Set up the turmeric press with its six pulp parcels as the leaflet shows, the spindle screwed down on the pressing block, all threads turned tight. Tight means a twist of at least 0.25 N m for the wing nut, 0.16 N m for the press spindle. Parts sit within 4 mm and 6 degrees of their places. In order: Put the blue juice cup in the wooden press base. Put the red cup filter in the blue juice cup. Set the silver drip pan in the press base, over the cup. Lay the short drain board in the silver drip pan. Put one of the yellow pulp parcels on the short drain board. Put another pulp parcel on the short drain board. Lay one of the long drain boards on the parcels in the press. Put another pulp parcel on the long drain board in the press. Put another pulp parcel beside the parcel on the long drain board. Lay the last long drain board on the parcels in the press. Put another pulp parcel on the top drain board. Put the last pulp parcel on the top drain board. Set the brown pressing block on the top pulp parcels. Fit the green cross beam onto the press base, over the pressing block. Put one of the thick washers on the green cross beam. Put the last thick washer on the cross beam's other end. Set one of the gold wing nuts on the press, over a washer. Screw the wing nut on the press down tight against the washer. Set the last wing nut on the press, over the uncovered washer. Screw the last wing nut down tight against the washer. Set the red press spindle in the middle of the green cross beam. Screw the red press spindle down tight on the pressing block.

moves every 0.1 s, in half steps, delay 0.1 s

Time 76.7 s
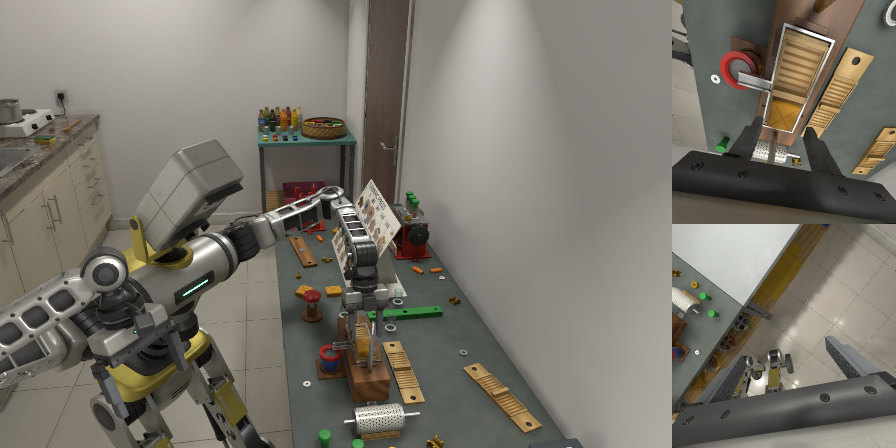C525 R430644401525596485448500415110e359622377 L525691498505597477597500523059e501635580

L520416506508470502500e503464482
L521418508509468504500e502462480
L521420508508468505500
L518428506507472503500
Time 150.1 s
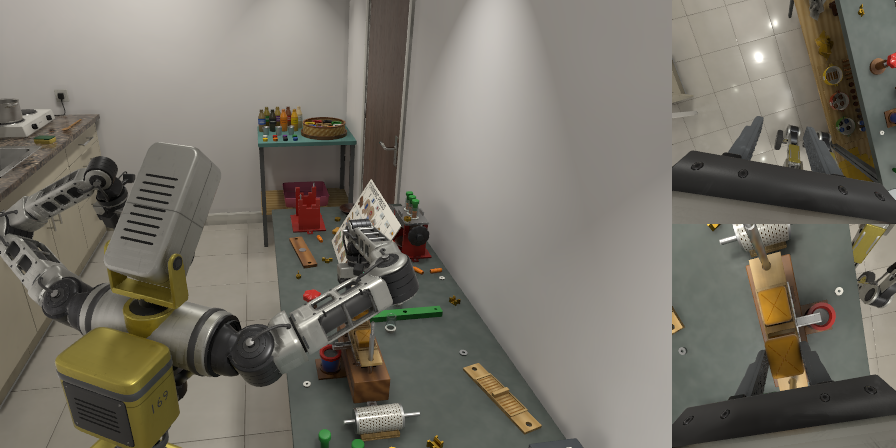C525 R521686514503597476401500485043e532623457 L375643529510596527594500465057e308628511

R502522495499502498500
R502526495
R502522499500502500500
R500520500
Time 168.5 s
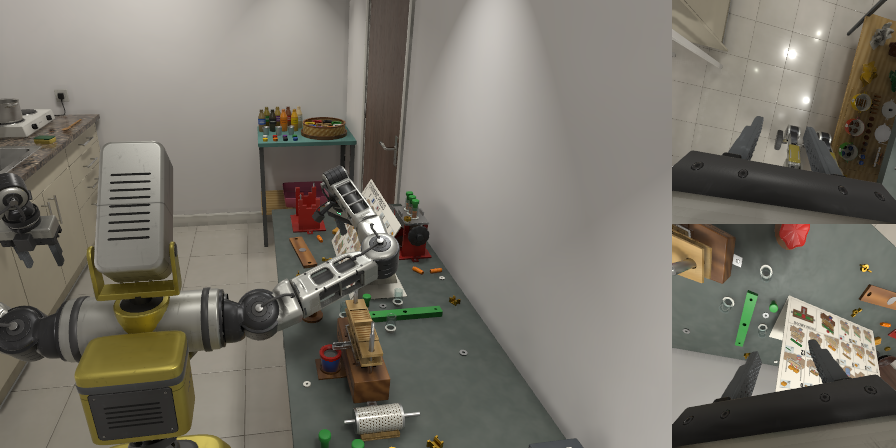C525 R517659572525593527428499570066e528630494 L333643501495596529599500516057e283629453

B523500500
B527500500
B531500500
B534500500
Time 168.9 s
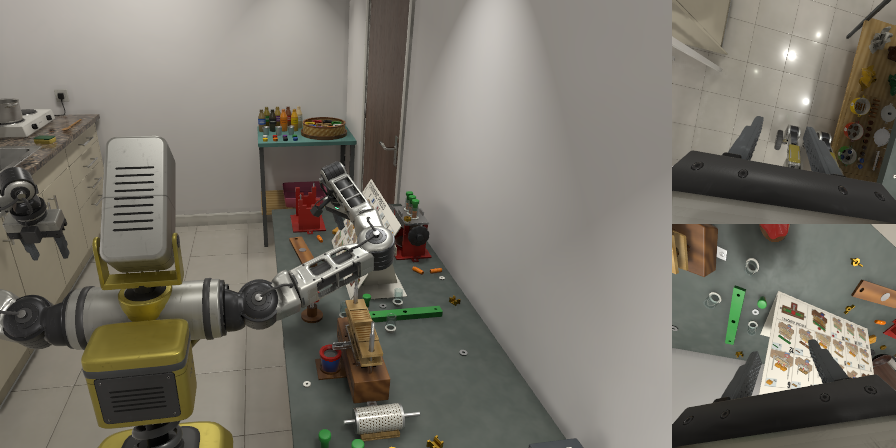C525 R516659581525593527428499570066e527630503 L331643510495596529599500516057e282629462

B537500500
B541500500
B545500500
B548500500
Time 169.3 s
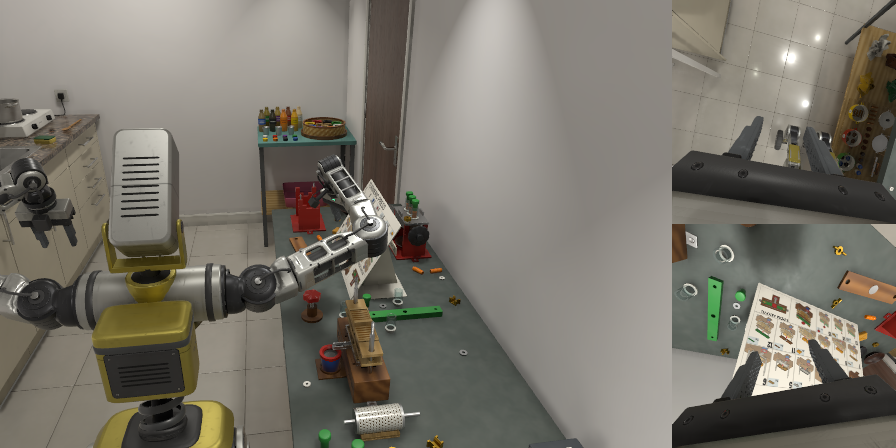C525 R513659600525593527428499570066e524630524 L328643529495596529599500516057e278629483

B550500500
B553500500
B556500499
B559500499
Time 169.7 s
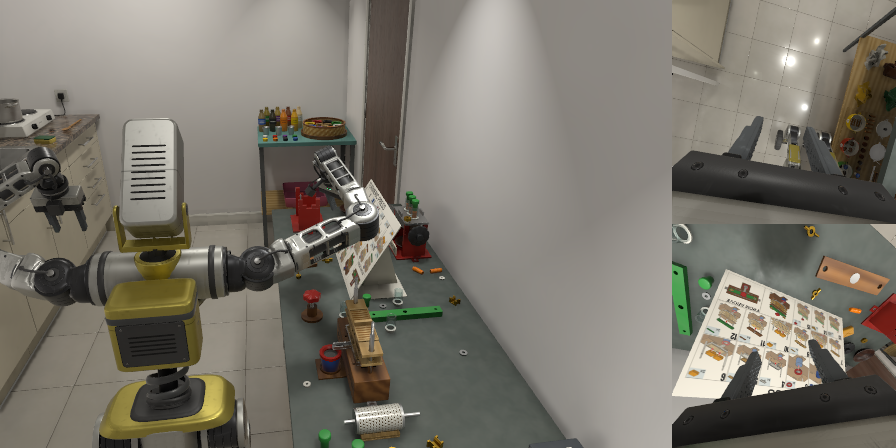C525 R510659620525593527428499570066e521630541 L325643549495596529599500516057e276629500

B561500500
B563500500
B565500500
B567500500
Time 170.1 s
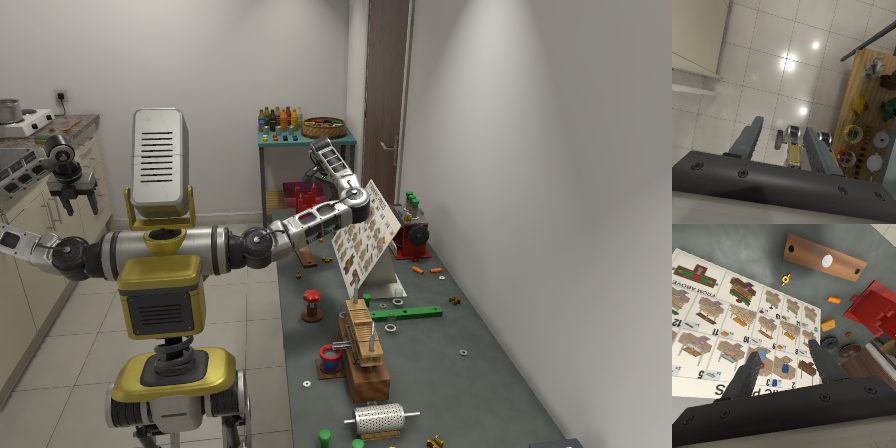C525 R506659646525593527429499570066e517630568 L321643576496596529599500516057e271629527

B569500500
B571500500
B572500500
B572500500
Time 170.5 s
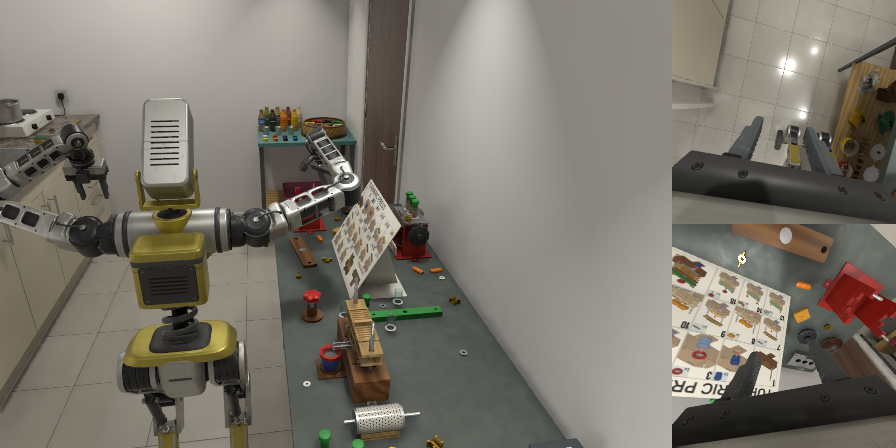C525 R500659681525593527429499570066e511630606 L316643610495596529599500516057e265629565

B573500499
B573500499
B574500500
B574500500
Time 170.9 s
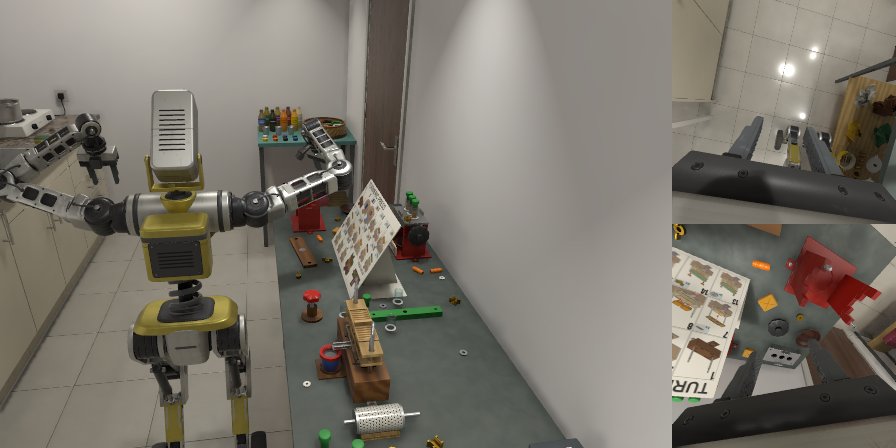C525 R496659709525593527429499570066e507630630 L311643639496596529599500516057e261629590

B574500500
B573500500
B573500500
B572500500
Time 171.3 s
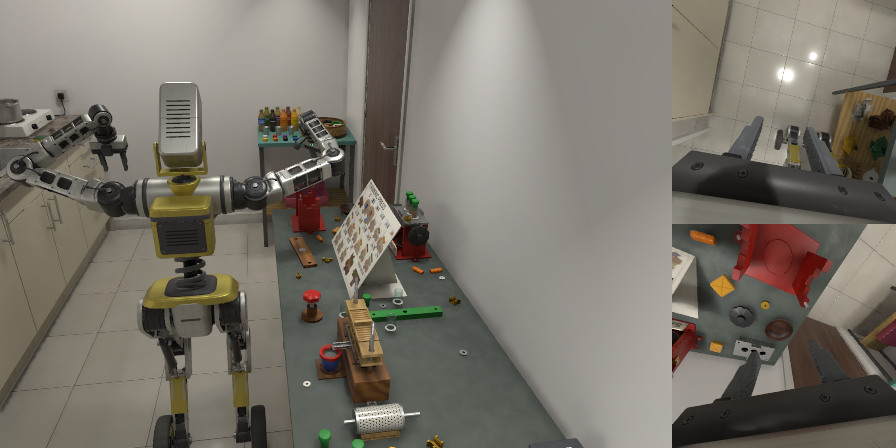C525 R490659746525593527429499570066e500630671 L305643675496596529599500516057e255629631

B571500500
B570500500
B568500499
B567500499
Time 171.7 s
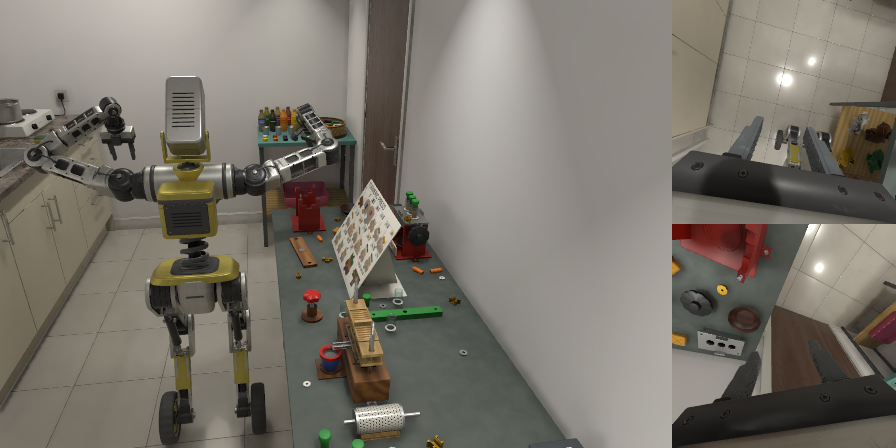C525 R486659773525593527429499570066e497630694 L301643703496596529599500516057e251629654

B565500500
B563500500
B561500500
B558500500
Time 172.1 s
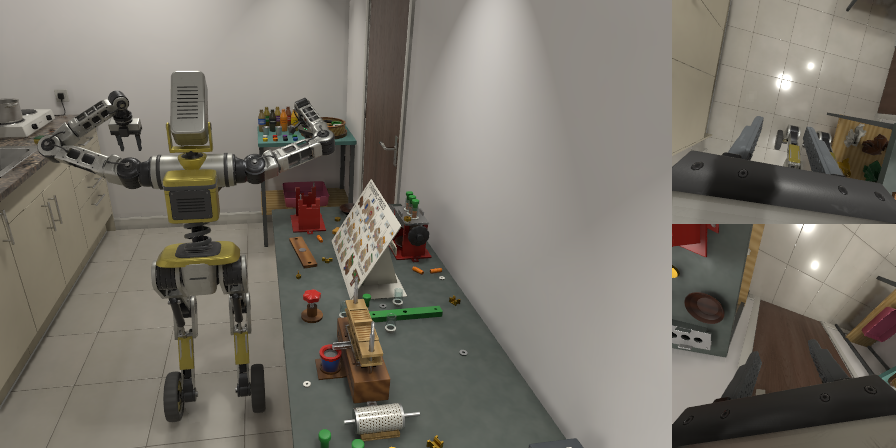C525 R481659802525593527429500570066e492630723 L296643732496596529599500516057e247629683

B555500500
B553500500
B550500500
B547500500
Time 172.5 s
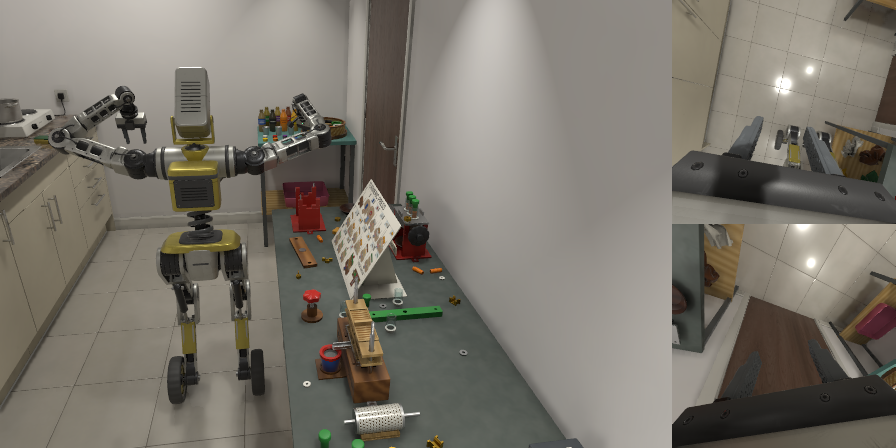C525 R478659827525593527429499570066e488630748 L293643756496596529599500516057e243629708

B544500500
B541500500
B537500500
B533500500
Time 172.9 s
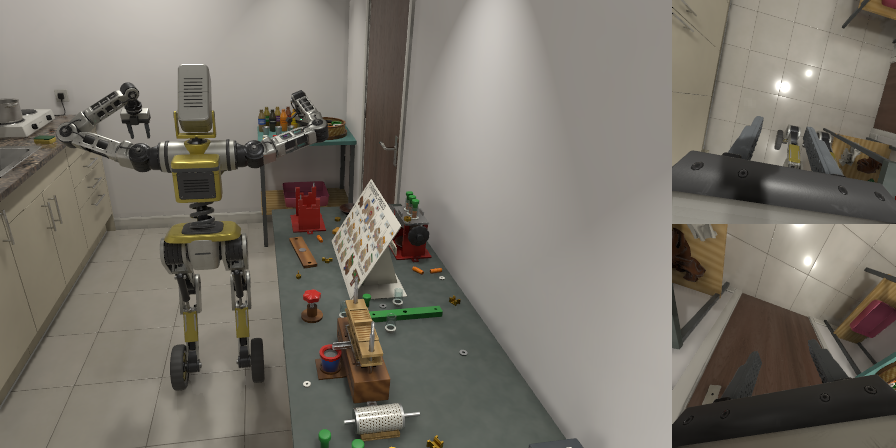C525 R474659846525593527429500570066e485630767 L290643776496596529599500516057e240629728

B530500500
B526500500
B522500499
B518500499
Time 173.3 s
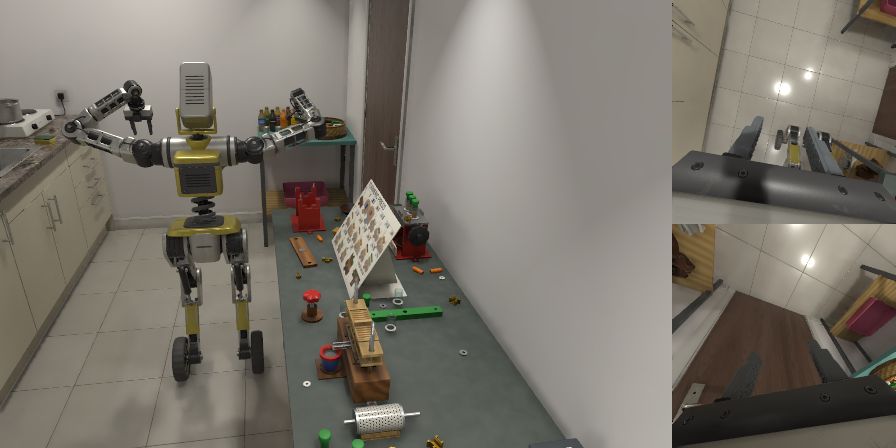C525 R472659860525593526429500570066e483630781 L287644790496596529599500516057e238629741

B514500500
B511500501
B507500500
hold
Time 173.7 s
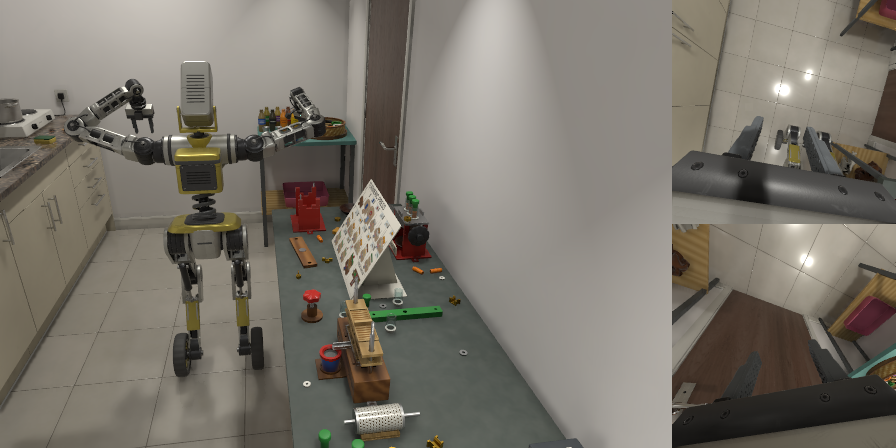C525 R471659866525593527429500570066e482630787 L286643796496596529599500516057e237629748

B500500494
B499500485
B500500475
R502500498 L502500500 B500500465
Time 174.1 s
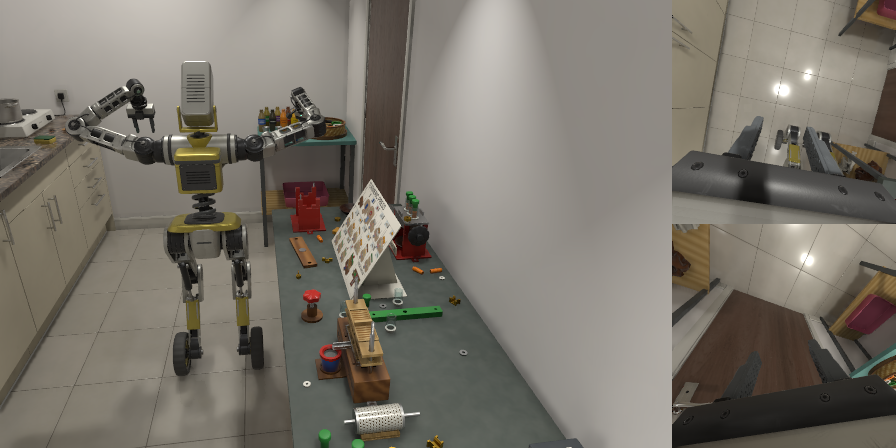C525 R474659864526593526430500572066e483630785 L288643798496596529599500513057e237629751

B500500455
L502500500 B500500446
B501500439
R500502500 B501500434
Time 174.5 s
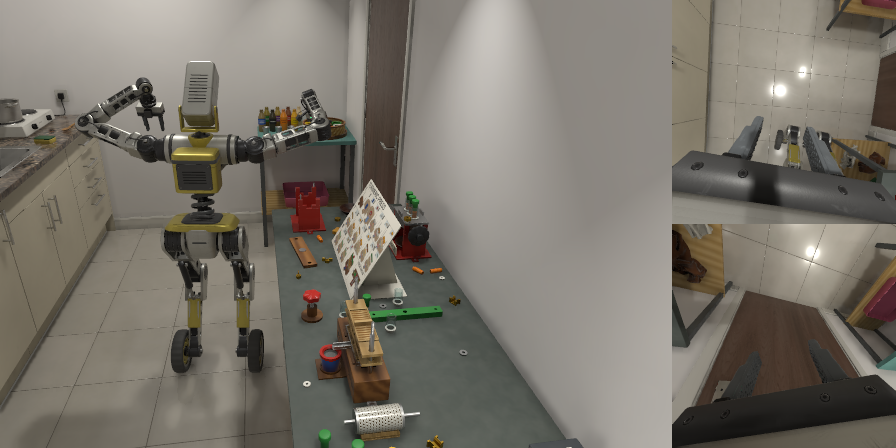C525 R494659845530593522442499582066e491630763 L299643810501596529600500498057e242628774

R502502498 L500500502 B500500429
R502500498 B500500425
B500500423
B500500423
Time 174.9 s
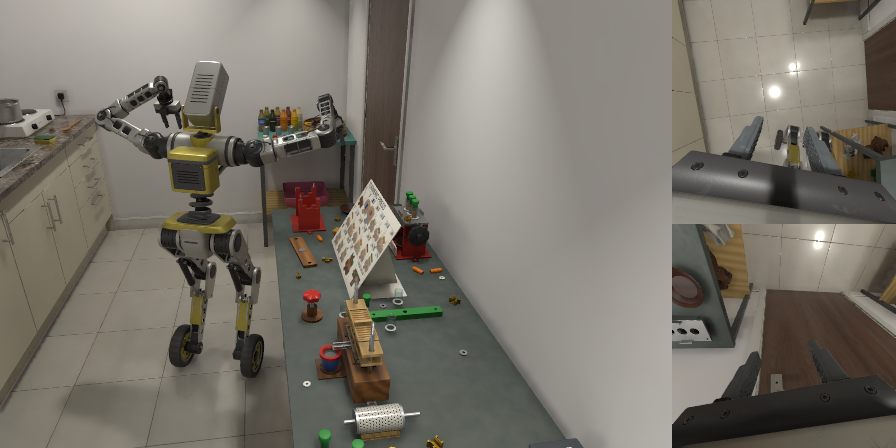C525 R513659818533593515459499591066e494630741 L315643821506596528598500478057e251628795

B500500424
B500500426
B500500430
B500500435
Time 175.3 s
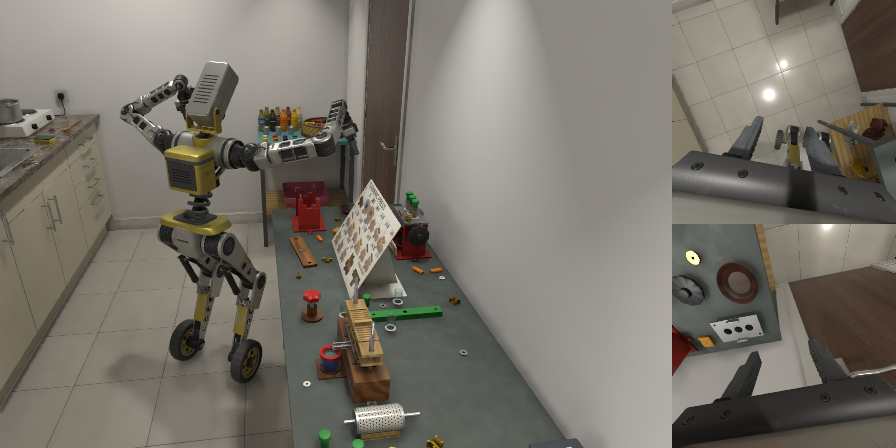C525 R529659781536593507482499598066e492630710 L337643831513596526590500456057e268628820

B500500441
B500500449
R498500501 B500500458
R500500503 B500500467
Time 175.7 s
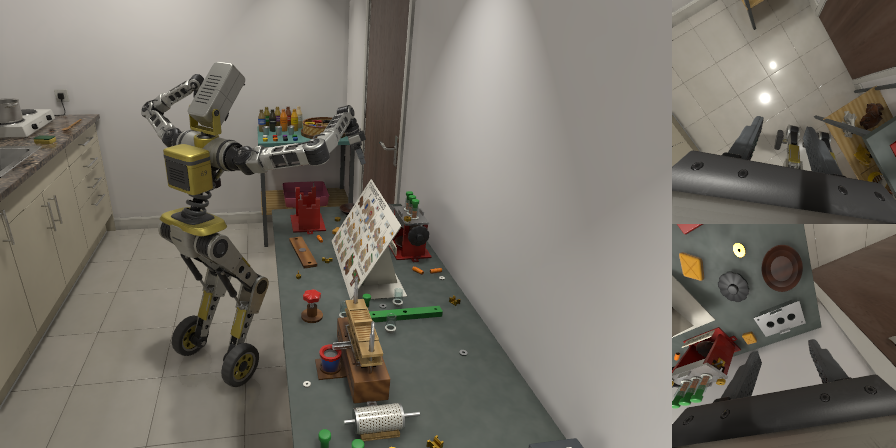C525 R535659747537593500502499600066e484630684 L357643834518596523579500439057e289628838

L499500498 B500500477
B500500488
R500500503 L497500500
hold
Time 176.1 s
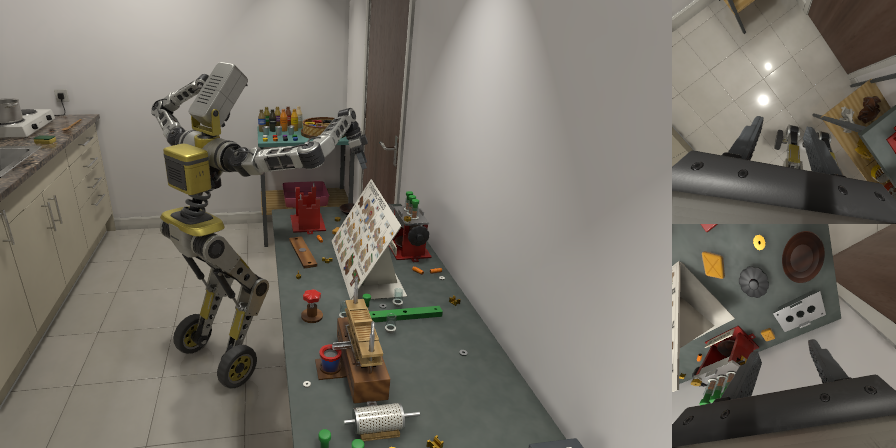C525 R535659737537593498508499600066e482630678 L363643834519596522575500434057e294628842

hold
hold
R515512492
R529526485500498497500
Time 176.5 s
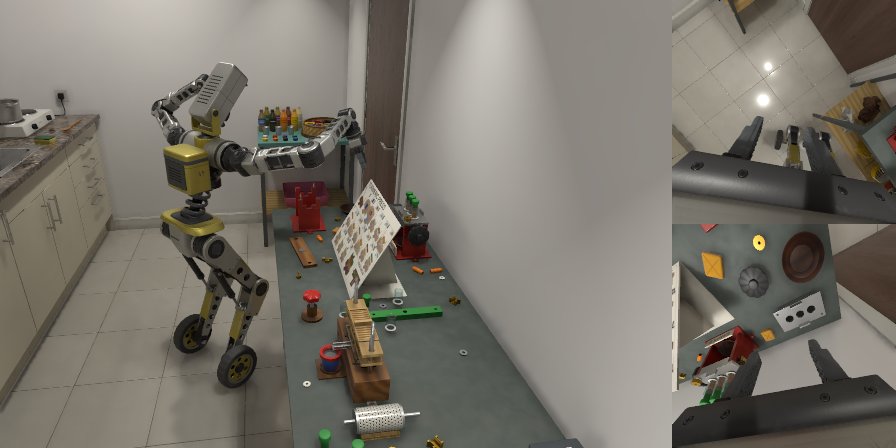C525 R536660738537593498508499600066e482630679 L363643834519596522575500434057e294629841

R544542475499496496500
R557554468499496496500
R566560463500496494500
R568562462500494494500
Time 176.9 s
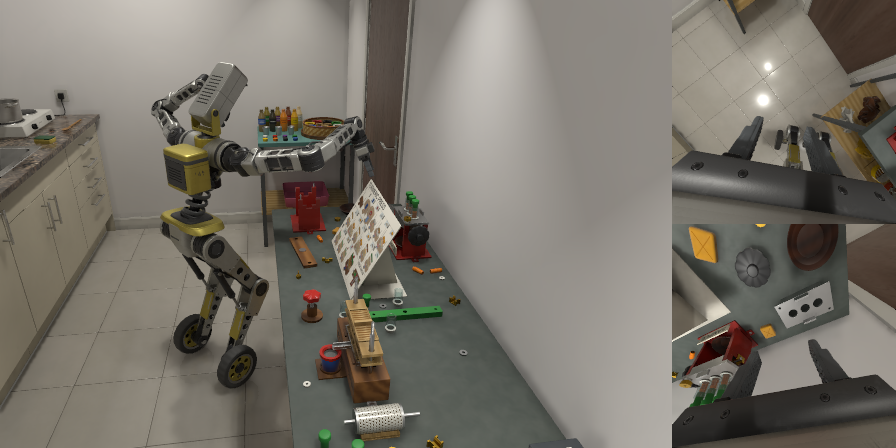C525 R545668733539592498506500600066e482634677 L363643834519596522575500434057e294629841

R568562462500494494500
R568562462500494494500
R568562462500494494500
R568562465499496493500
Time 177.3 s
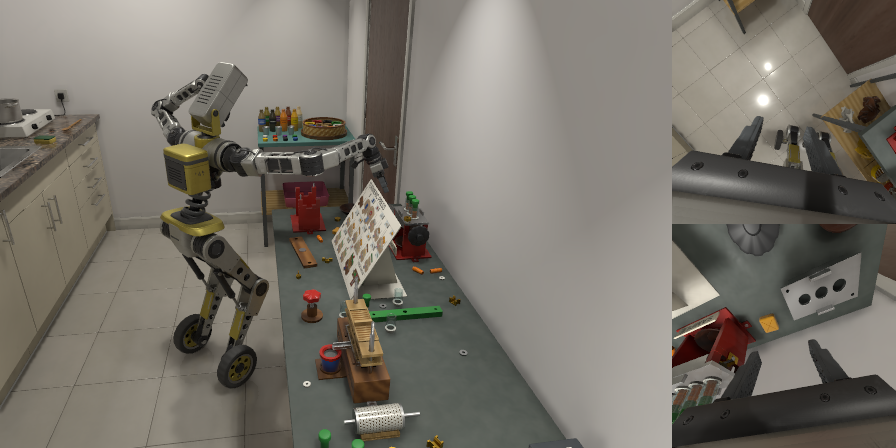C525 R562684723543590500501500600066e483639678 L363643834519596522575500434057e294629841

R566564466499496493500
R560566469500494494500
R543566479500496494500e510516526
R523562490500496494500e509514519
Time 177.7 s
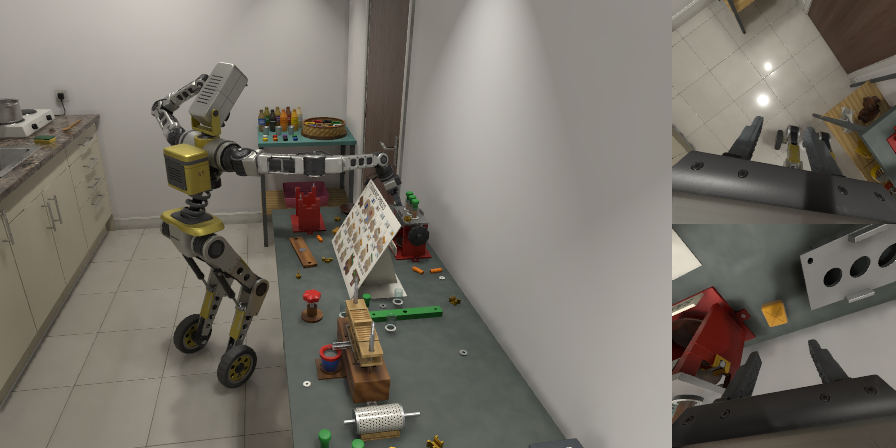C525 R575698715546589501497500600066e486642684 L363643834519596522575500434057e294628841

R510546499
R503530500502500499500
R498514501
hold
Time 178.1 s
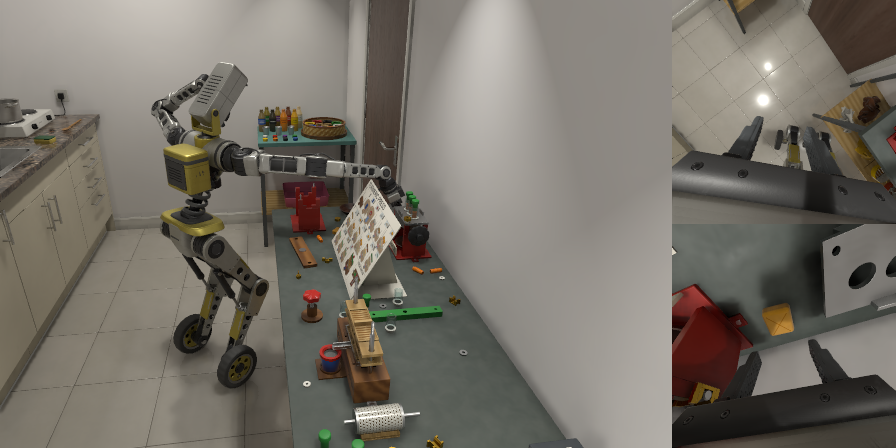C525 R577707715548588502496500600066e486644685 L363644834519596522575500434057e294629841

R500500500
hold
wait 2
R499520498500500500497
R497540500500498500500
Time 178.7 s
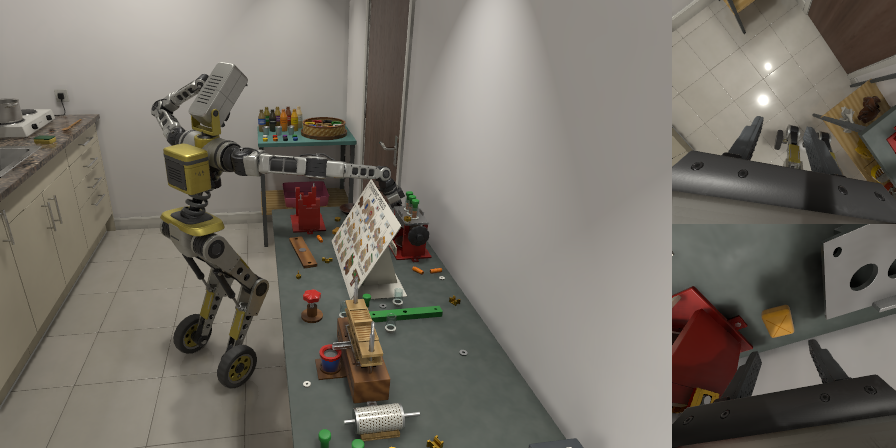C525 R577708715548588502496500600065e486645686 L363643834519596522575500434057e294629841

R499548498500498500497
R499548498
R500540500500500500497
R500528500
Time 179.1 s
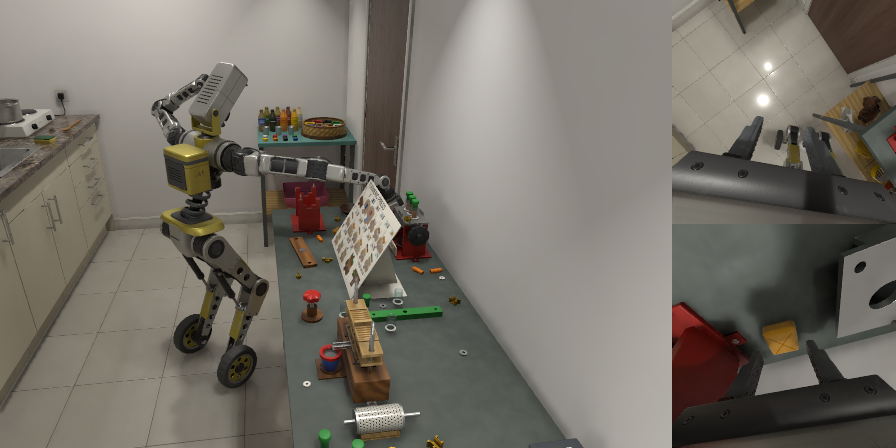C525 R577719714548588502495500600057e487649688 L363643834519596522575500434057e294629841

R500514500
hold
hold
R500500500500500500497
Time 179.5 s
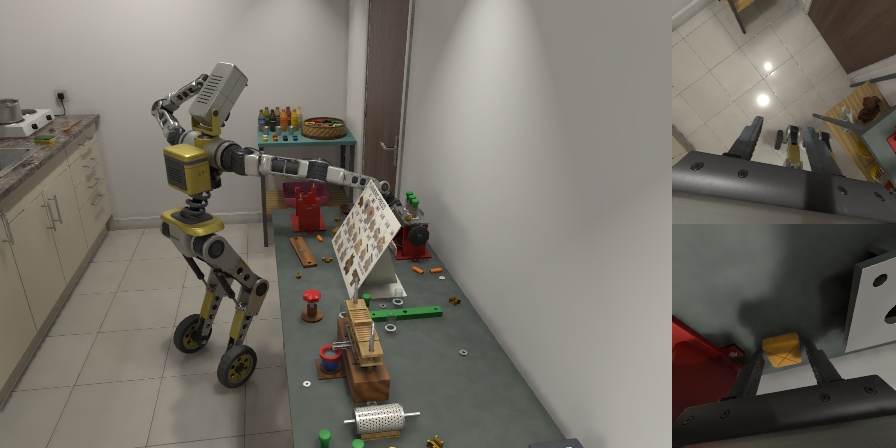C525 R577721714548588502495500600057e487650688 L363643834519596522575500434057e294629841

hold
R500500500500500500497
hold
R500500500500500500497
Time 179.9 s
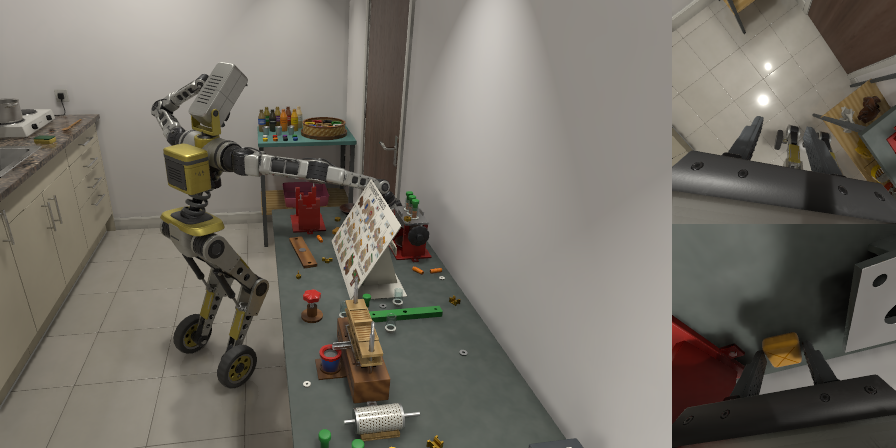C525 R577721714548588502495500600051e487650688 L363643834519596522575500434057e294629841

hold
R500500500500500500497
hold
R500500500500500500497
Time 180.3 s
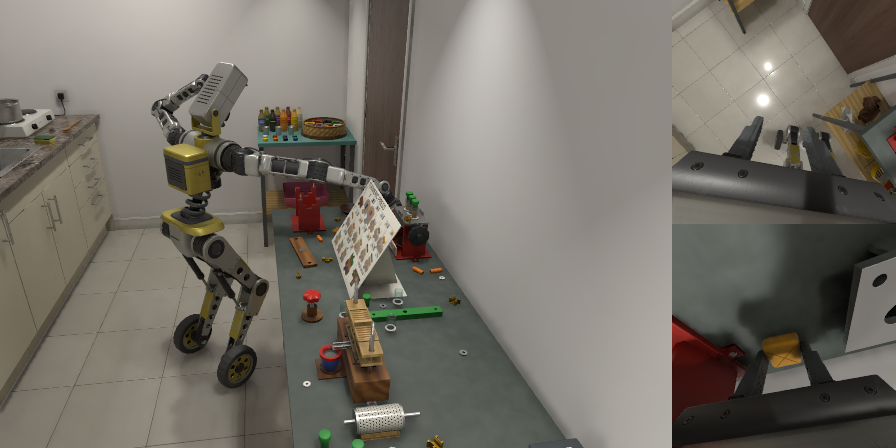C525 R577721714548588502495500600045e487650688 L363643834519596522575500434057e294629841

hold
hold
hold
R500478500
R500454500500502500500
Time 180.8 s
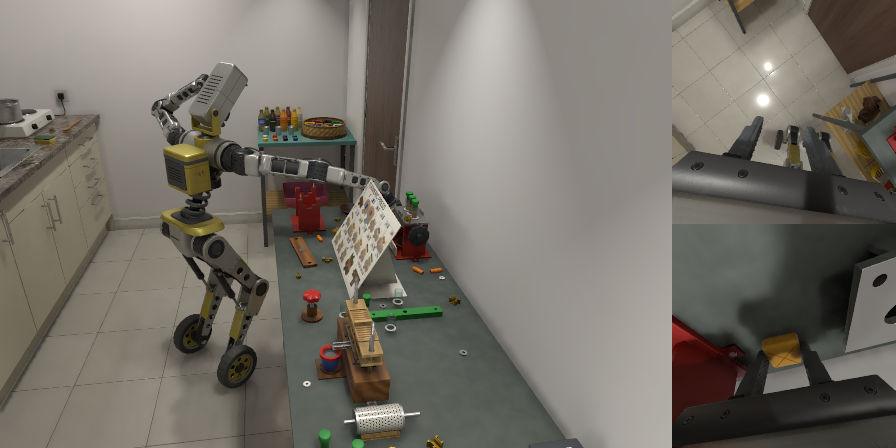C525 R577721714548588502495500600044e487650688 L363643834519596522575500434057e294629841

R499426498500508500500
R496408501500514500500
R478408514500520500500
R458418528500522500500
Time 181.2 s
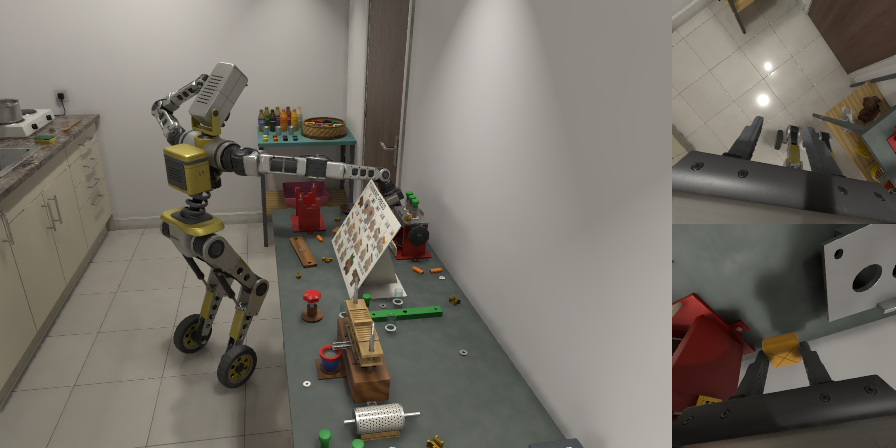C525 R577706715548588500501500600044e486644685 L363643834519596522575500434057e294629841

R440434541500522500500
R427450550498522501500e492476488
R421462556498522501500e497476500
R419468560500520500500
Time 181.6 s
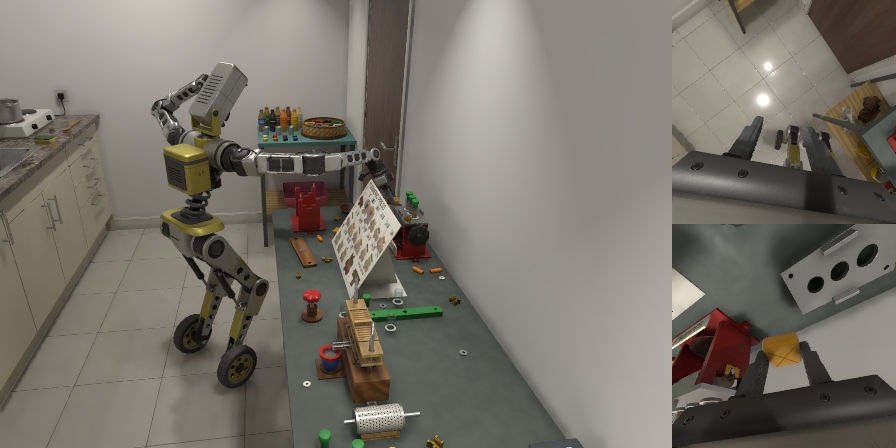C525 R564691723548588492518500598044e484638680 L363644834519596522575500434057e294629841

R418470561500520500500
R417470560500520503500
R417468560500520503500
R418470561500520503500
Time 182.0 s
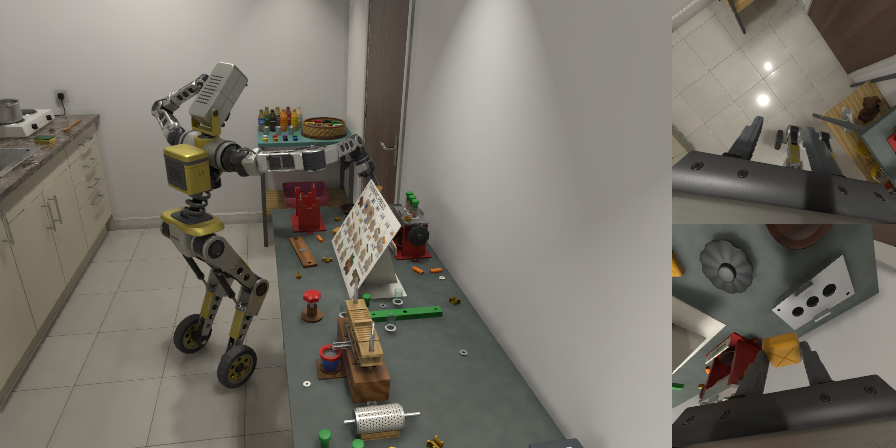C525 R546683736546587484533500594044e484635682 L363643834519596522575500434057e294629841

R418470561501520502500e505468546
R417470560500520500500
R417468560498520501500
R417468560500520503500
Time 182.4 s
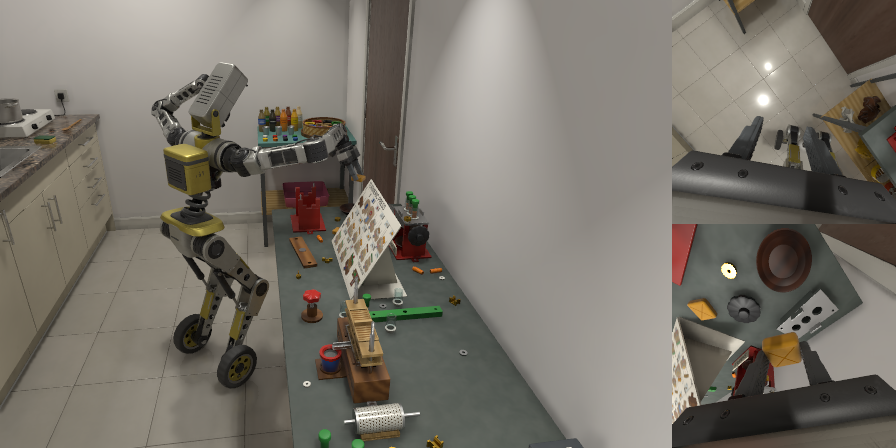C525 R526675751543587477549499587044e486627695 L363644834519596522575500434057e294629841

R418468558501520502500
R418468558500520500500e490458567
R417470560498520501500e481446572
R418468558500520503500e471442573
